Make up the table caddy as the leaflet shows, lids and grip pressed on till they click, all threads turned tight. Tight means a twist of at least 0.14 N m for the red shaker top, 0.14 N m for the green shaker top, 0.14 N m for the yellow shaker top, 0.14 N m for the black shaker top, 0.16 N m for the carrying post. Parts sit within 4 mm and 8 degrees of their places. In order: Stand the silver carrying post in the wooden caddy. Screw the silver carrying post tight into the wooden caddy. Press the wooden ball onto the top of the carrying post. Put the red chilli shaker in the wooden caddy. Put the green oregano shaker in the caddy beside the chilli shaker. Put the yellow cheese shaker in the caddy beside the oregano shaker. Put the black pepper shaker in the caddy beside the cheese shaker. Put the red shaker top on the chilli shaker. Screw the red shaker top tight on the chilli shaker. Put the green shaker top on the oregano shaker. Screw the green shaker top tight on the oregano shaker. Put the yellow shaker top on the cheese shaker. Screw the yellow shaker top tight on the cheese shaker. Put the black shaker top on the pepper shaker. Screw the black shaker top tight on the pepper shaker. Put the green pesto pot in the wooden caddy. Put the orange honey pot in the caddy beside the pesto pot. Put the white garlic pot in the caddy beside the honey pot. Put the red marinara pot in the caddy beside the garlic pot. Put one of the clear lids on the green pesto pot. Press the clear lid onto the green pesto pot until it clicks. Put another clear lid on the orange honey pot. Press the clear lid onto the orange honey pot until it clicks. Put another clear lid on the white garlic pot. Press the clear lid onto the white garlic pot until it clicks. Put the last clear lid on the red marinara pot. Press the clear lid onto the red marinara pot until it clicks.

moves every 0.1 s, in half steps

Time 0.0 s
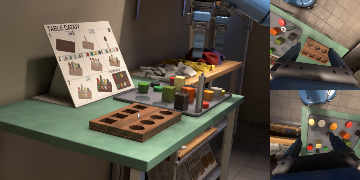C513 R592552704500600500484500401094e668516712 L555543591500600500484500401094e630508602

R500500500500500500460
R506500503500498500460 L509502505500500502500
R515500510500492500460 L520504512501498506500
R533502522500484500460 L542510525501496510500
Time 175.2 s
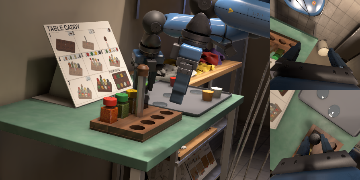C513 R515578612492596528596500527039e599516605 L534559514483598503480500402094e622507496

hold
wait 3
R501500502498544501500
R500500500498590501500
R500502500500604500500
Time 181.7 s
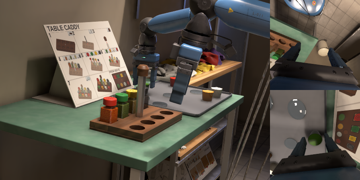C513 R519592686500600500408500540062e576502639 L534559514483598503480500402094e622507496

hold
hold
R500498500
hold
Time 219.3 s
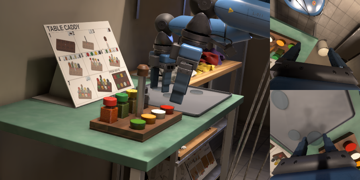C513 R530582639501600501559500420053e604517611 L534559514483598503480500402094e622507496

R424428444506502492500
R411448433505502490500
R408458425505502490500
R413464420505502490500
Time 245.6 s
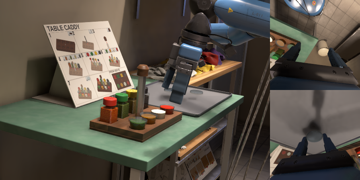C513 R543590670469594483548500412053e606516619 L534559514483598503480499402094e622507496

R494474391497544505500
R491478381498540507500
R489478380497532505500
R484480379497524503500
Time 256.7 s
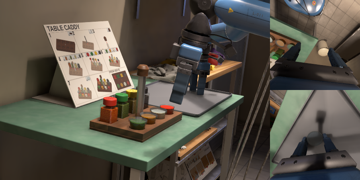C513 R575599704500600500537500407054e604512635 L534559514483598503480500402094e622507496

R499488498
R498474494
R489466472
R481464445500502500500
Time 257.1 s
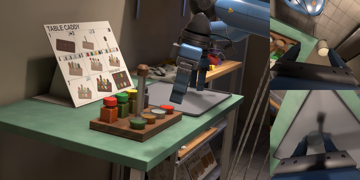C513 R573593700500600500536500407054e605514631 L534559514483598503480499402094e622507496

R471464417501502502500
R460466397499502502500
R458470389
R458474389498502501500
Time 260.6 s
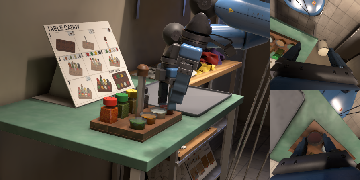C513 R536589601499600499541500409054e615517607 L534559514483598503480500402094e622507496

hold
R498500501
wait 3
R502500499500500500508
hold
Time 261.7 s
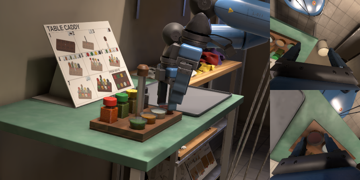C513 R536589601499600499541500409062e615517607 L534559514483598503480500402094e622507496

hold
R502496499
R502490501
R502486501
R500486500
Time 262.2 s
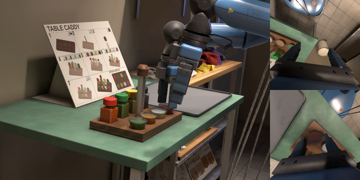C513 R536587601499600499541500409062e616517607 L534559514483598503480500402094e622507496

R500490500
hold
hold
R500500500500500500463
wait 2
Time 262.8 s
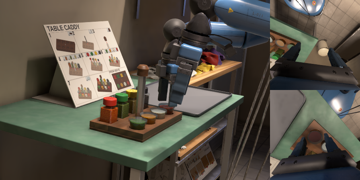C513 R536586601499600499541500409062e616517607 L534559514483598503480500402094e622507496

hold
hold
hold
hold
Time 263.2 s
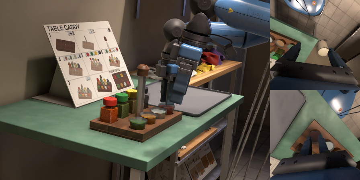C513 R536586601499600499541500409025e616517607 L534559514483598503480500402094e622507496

hold
hold
R500504500
R500508500
R500510500
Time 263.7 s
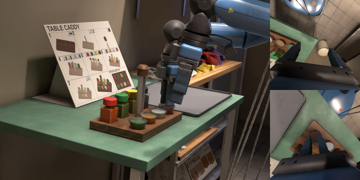C513 R536587601499600499541500409025e616517607 L534559514483598503480500402094e622507496

R500512500
R500516500
R500520500
R500522500
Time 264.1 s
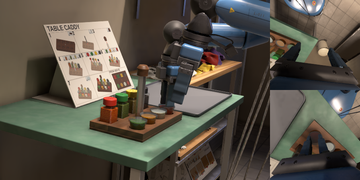C513 R536587601499600500541500409025e615517607 L535559514483598503480500402094e622507496

hold
hold
R500506500
R502486501500500500540
R515452508500504500540
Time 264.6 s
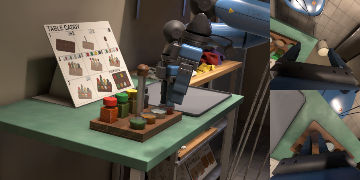C513 R536587601500600500541500409025e616518607 L534559514483598503480500402094e622507496

R531422518500508500540
R546416528500510500540
R553422530500510500540
R543444525500508500527
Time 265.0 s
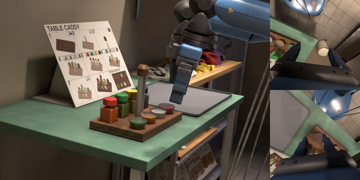C513 R545569606499600500534500406057e625517607 L534559514483598503480500402094e622507496

R526468515500506500500
R511486507
hold
hold
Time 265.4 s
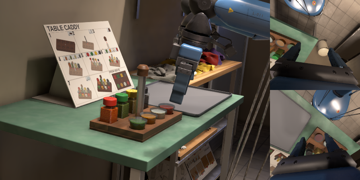C513 R548565608499600500532500405065e628517606 L534559514483598503480500402094e622507496

hold
hold
hold
hold
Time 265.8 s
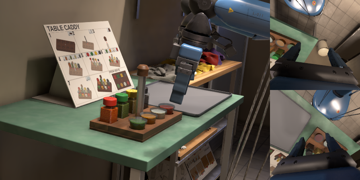C513 R549565608499600500532500405070e628517606 L534559514483598503480500402094e622507496

hold
hold
hold
hold
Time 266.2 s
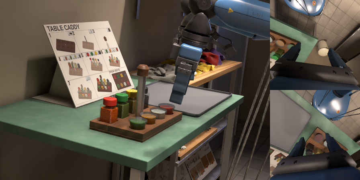C513 R548565608499600500532500405070e628517606 L534559514483598503480500402094e622507496

hold
hold
hold
hold
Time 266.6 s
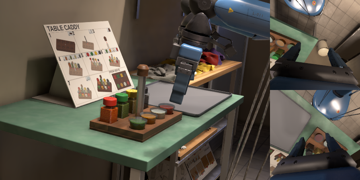C513 R548565608499600500532500405070e628517606 L534559514483598503480500402094e622507496

done
